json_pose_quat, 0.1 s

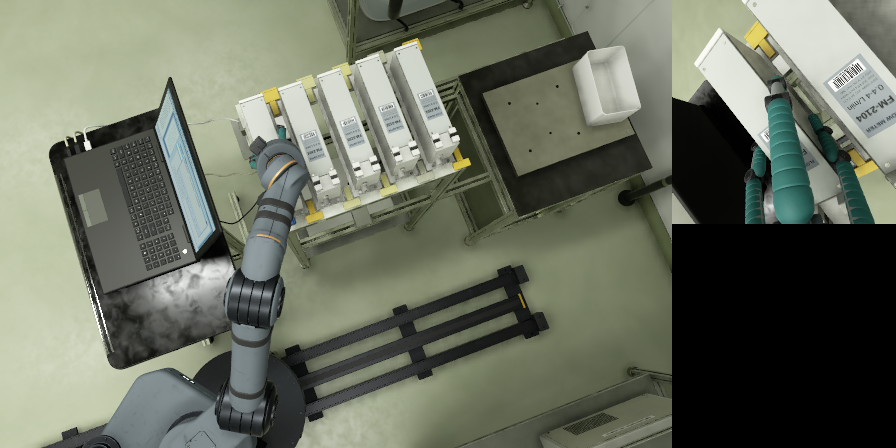R 712 214 342, 32 38 -87, 78 -63 1, 82. Base. Camera 445 -110 1610, 14 8 -99, 51 -86 0
{"arm": {"position": [0.712, 0.214, 0.342], "rotation": [0.108, -0.873, -0.415, -0.232], "gripper": 0.082}, "base": [0.000, 0.000, 0.000]}

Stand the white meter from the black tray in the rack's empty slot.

{"arm": {"position": [0.711, 0.213, 0.343], "gripper": 0.096}}
